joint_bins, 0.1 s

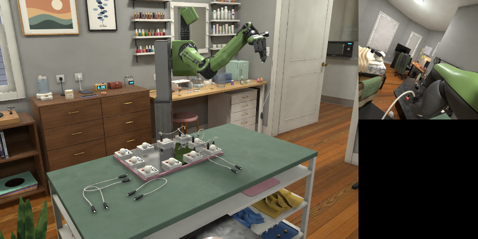R joints 45 69 88 -103 57, 418 -708 1294, 15 -47 -87, -8 -88 46, 1, tips 13 34 125, 16 56 127, 6 44 66, -10 42 59. Torso joints 741. Base. Camera 74 -2049 1415, -4 96 -29, 100 3 -2

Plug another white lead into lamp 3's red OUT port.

129 128 127 128 129 0 128 128 128 128 128 128 128 128 128 128 128 128 128 128 128 128
